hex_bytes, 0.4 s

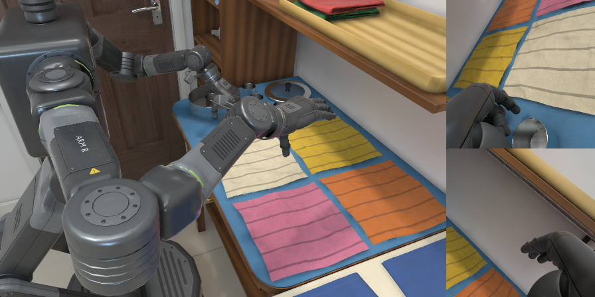R 162 448 637, 39 86 32, 66 -50 56, 96, tips 15 -12 123, 21 106 124, 4 106 125, -13 107 122, -28 104 102. L -4 649 1019, 0 100 0, -91 0 42, 51, tips 15 -2 124, 15 -92 125, 6 -44 74, -10 -40 66, -21 -39 59. Base. Camera 1470, -2 61 79, 100 3 0

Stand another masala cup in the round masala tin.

8008008008008008000008008008008008008008008008008008008008008008008007F48A280080080078F800800800800800800800800800800800800800800800800800800
